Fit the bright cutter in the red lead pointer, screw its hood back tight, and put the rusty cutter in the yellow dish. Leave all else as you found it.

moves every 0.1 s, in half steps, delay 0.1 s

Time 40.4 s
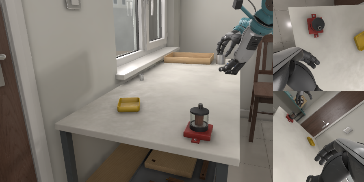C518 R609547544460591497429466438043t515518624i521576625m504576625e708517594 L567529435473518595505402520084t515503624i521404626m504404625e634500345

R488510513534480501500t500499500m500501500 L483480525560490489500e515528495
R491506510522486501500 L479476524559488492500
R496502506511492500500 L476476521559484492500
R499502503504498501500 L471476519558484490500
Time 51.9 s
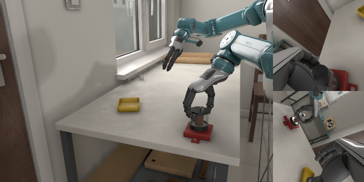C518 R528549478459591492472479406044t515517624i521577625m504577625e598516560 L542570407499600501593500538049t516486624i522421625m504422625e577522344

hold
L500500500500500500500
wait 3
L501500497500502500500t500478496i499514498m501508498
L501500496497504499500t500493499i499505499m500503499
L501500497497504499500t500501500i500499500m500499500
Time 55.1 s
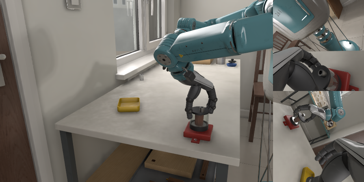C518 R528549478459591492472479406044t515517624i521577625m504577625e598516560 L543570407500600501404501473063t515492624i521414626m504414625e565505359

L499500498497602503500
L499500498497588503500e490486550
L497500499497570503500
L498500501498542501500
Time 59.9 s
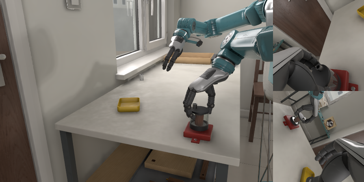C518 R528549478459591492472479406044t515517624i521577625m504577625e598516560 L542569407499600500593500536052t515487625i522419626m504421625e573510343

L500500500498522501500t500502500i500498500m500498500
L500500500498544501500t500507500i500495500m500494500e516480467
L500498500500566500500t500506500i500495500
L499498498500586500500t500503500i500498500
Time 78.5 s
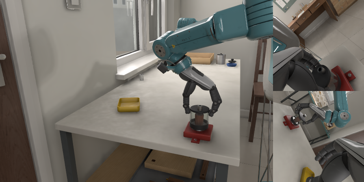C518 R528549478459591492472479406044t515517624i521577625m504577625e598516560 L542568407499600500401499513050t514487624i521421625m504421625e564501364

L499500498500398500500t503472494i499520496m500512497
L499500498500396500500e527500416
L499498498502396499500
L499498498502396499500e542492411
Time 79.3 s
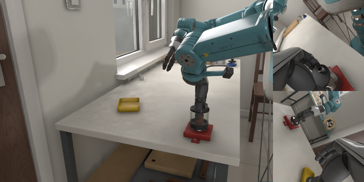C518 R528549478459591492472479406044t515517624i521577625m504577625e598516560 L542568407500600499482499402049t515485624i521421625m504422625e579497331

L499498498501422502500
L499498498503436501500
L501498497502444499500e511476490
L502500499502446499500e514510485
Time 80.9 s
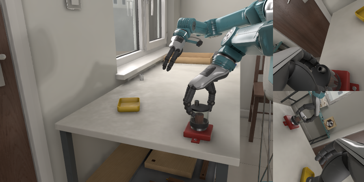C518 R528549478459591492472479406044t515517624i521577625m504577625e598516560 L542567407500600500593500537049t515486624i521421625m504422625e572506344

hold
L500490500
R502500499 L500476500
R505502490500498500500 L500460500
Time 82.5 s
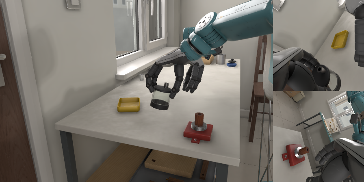C518 R539558427465591476512479403044t515517624i521577625m504577625e576528526 L511553411474597497570516430049t514486624i521421625m504422626e576490335

R511508447498486501500 L455498504495546510500
R509506461497490499500 L462496501495536510500
R509506465500492500500 L465496502495532510500
R508506463500492500500 L467500503496532508500e493564505
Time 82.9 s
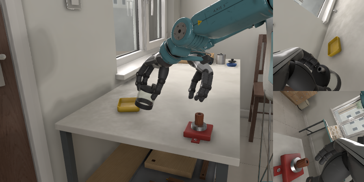C518 R542560415468591472522479405044t515517624i521577625m504577625e573529517 L502552412467594503541517411049t515486624i521421625m504422626e573487340

R506506464500492500500 L471502502496532506500e493570509
R506506468500492500500 L472502499496532506500e492554518
R505504479500494500500 L480500503498522505500
L492500503499510504500
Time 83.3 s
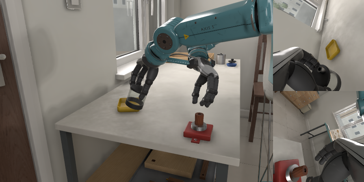C518 R544562408470591471527479406044t515517624i521577625m504577625e572529511 L495553412465593508519516403049t515486624i521421625m504422626e571499343

L500500500499502503500
hold
Rt500501500i500499500m500499500
R497506499t500505500i500495500m500495500
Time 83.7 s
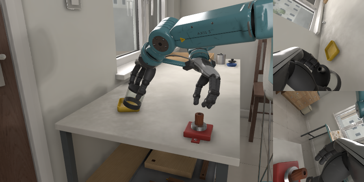C518 R544562408470591471528479406044t515517624i521577625m504577625e572529511 L495553413463593509517516403049t515486624i521421625m504422626e571499343

R497512499
R497524499i500498500m500499500
R495534498t500499500i500499500m500499500
R495540498498502501500t500502500i500497500m500499500
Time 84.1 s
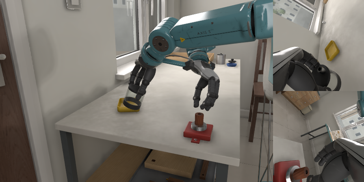C518 R543566407470591471528479406036t515522624i521572625m504573625e573532510 L495553413463593509517516403049t515486624i521421625m504422626e571499343

R497540499t500509498i500493498m500496499
R500532500t499500500i500499500m500500501
R500522500t500498500i500502500m500500501
R500512500t500496501m500501500
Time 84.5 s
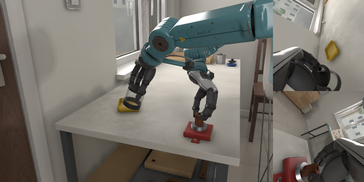C518 R543573407469590470527478406030t515524624i521569625m504571625e575535510 L495553413463593509517516403049t515486624i521421625m504422626e571499343

hold
hold
Rt500502500m500499500
Rt500506500i500496500m500496500
Rm500496500
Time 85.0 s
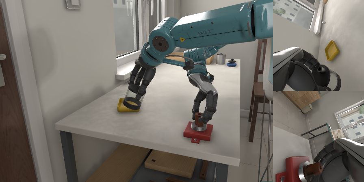C518 R543574407469590470527478406031t515524624i521570625m504570625e575535509 L495553413463593509517516403049t515486624i521421625m504422626e571499343

Rt500505500m500495500
Rt500499500i500496500m500495500
Rt500499500m500495500
Ri500496500m500495500
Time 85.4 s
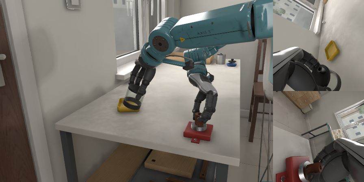C518 R542574407469590470527478406023t515526625i521565625m504564625e575535510 L495553413463593509517516403049t515486624i521421625m504422626e571499343

Ri500496500m500495500 Lt501472494
Ri500496500m500495500
Ri500496500m500495500
Rt501507498i500498499m500499499
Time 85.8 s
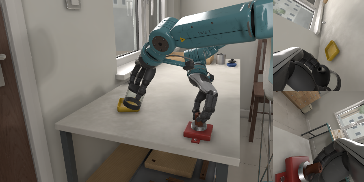C518 R543574407469590470527478406020t515525625i521561625m504559626e575535509 L495553412463593509517516403049t515486624i521421625m504422626e571499343

Rt501514497i500495498m500498498
Rt502519495i499491497m500496498
R500494500i499490496m500495497
R500484500t502518495i499488496m500494497 L500498500
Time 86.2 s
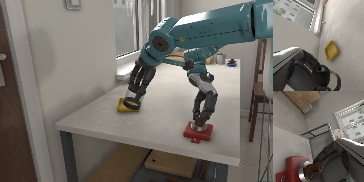C518 R542574407469590470527478406016t515529624i521561625m504559625e575535510 L495553413463593509517516403049t515486624i521421625m504422626e571499343

R502468499m501494498
R502454499t501519494
R500446500i500488496
R498442501 L500500500
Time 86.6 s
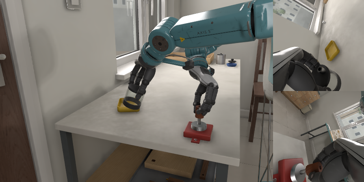C518 R543565407469590470527478406016t515529624i521561625m504558625e573532510 L495552413463593509517516403049t515486624i521421625m504422626e571499343

R489452510500506500500m500494497e487472511
R475468526500514500500
R453486547500526500500
R434504566501536502500
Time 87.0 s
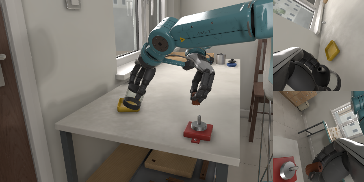C518 R537558413466590474517478404015t515529624i522561625m504558625e572527515 L495553413463593509517516403049t515486624i521421625m504422626e571499343

R423516576499542503500
R421520581499546503500
R419520582501546502500
R418520580501546502500
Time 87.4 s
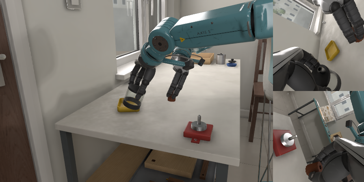C518 R519562430458590486485478403015t515529624i522561625m504558625e575530523 L495553413463593509517516403049t515486624i521421625m504422626e571499343

R418520580499546504500
R419520582499546504500
R419518582501546502500
R416518581501546502500
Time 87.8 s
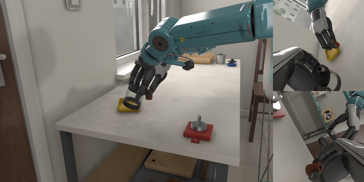C518 R501566449455589501454478414015t515529624i522561625m504558625e578532525 L495553413463593509517516403049t515486624i521421625m504422626e571499343

R419520578501544504500
R423520574501544504500
R437514561501536502500
R457510541501524502500
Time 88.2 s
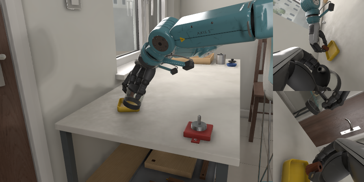C518 R485570465456589515430477432015t515529624i522561625m504558625e577534521 L495553413463593509517516403049t515486624i521421625m504422626e571499343

R478504521501512502500
hold
R497498499
Rt502519494i498487495
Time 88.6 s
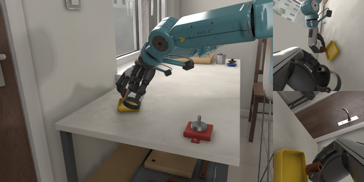C518 R482570468456588518427477436015t515529624i522561625m504558625e577534520 L495553413463593509517516403049t515486624i521421625m504422626e571499343

R500500500
R502506499
R503516501
R503528501
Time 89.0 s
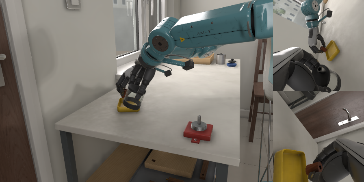C518 R482572468456588517427477436015t515529624i520561625m504558625e577534520 L495553413463593509517516403049t515486624i521421625m504422626e571499343

R503540501
R502538499
R502532499
R500520500
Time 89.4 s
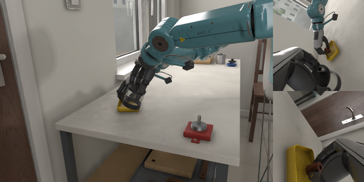C518 R483580468456588518427477436015t515529624i520561625m504558625e579537518 L495553413463593509517516403049t515486624i521421625m504422626e571499343

R500510500
hold
R500502500
R500502500500502500500
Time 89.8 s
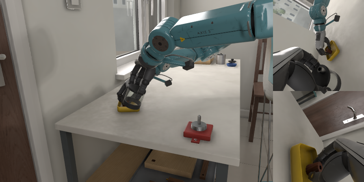C518 R483581468456588518427477436015t515529624i520561625m504558625e579538518 L495552413463593509517516403049t515486624i521421625m504422626e571499343

hold
R500502500500500500500
hold
Rt500517495i500488496m500495498
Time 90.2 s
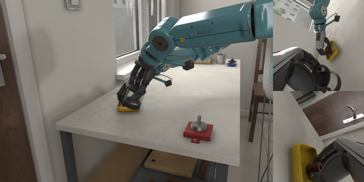C518 R482581468456588518427476436015t515529624i520561625m504558625e579538518 L495553413463593509517516403049t515486624i521421625m504422626e571499343

Rt500508498i500495498m500498499
Rt501500500i500501500m501500500
Rt501499500m500501500
Rt500498500i500501500m500501500
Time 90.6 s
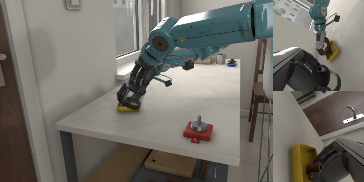C518 R482581468456588518427477436019t515527624i521563625m504559625e579538518 L495553413463593509517516403049t515486624i521421625m504422626e571499343

R500498500t500498500i500502500m500502500
R500496500t500496500i499503500m500504500
R500482500t500491500i500510500m500513499
R500464500t500491500i500511500m500514500e492484513
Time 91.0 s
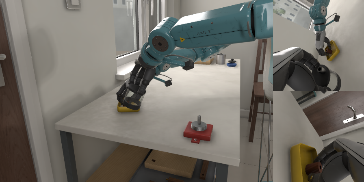C518 R483580468456588518427477436029t515523624i520568625m504565625e579538518 L495553413463593509517516403049t515486624i521421625m504422626e571499343

R502450506498502501500t500495500i501509500m500511500e492478520
R504444516498506501500t500498500
R507454544496514499500
R514474574490524497500
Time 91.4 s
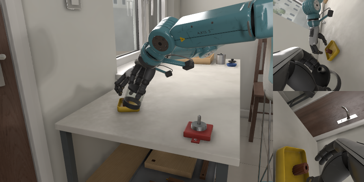C518 R484569472457588518424475440044t515517624i521576625m504576625e579534524 L495552412463593509517516403049t515486624i521421625m504422626e571499344

R519490600488532496500
R519498612486538497500
R521502618487540498500
R522504620487540498500
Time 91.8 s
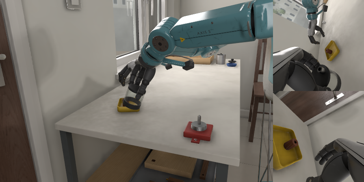C518 R488568495464591520410472465044t515517624i521576625m504576625e587536535 L495553413463593509517516403049t515486624i521421625m504422626e571499343

R522504622486540497500e540498552
R522502620486540497500e536494549
R522502620486540497500e536494540
R522502620486540497500e534492537
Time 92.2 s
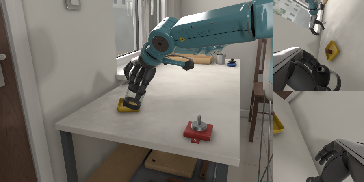C518 R493569522472594519404472497044t515517624i521576625m504576625e595536546 L495553413463593509517516403049t515486624i521421625m504422626e571499343

R522504622486542497500e531488533
R522504620487542498500 Lt500472494m501511497
R522502620487540498500
R522502622486540497500
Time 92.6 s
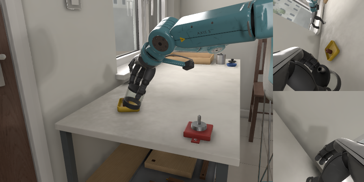C518 R498570548479597516407475529044t515517624i521576625m504576625e601533552 L495553413463593509517516403049t514486624i521421625m504422626e571499343

R522502620486538497500
R521502613487538498500
R518502591491532499500
R512502564493522498500
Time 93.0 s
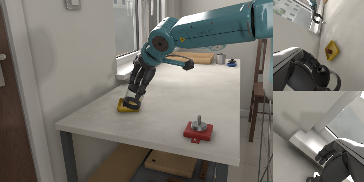C518 R502570571485598511418481555044t515517624i521576625m504576625e603531555 L495553413463593509517516403049t513486624i521421625m505422626e571499343

R506500534
R500500513500504500500
hold
R500500500 Lt503472494
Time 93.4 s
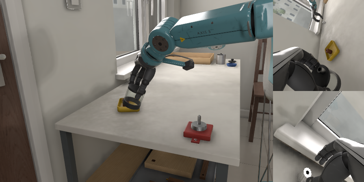C518 R503570576486598510421482559044t515517624i521576625m504576625e603530555 L495553413463593509517516403049t513486624i521421625m505422626e571499343

Rt500502500i500499500m500499500
R500504500t500505500i500495500m500495500
R497512499
R496524499t500502500i500499500m501500500
